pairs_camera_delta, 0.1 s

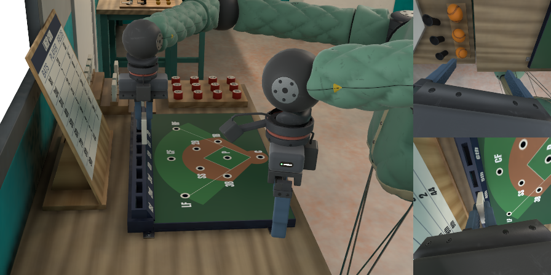R -149 -33 1312, -4 89 46, 99 -2 11, 11. L 113 107 851, -3 89 46, 13 -45 88, 110. Base. Camera 1538, 4 -89 -45

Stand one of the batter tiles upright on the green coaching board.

R: position x=+4 y=+27 z=-45 rotation rx=-0.1 ry=-0.1 rz=+0.1 grip=-11 | L: position x=+0 y=+0 z=+0 rotation rx=+0.1 ry=+0.0 rz=+0.0 | base forward=+0 left=+0 turn_left=+0.0
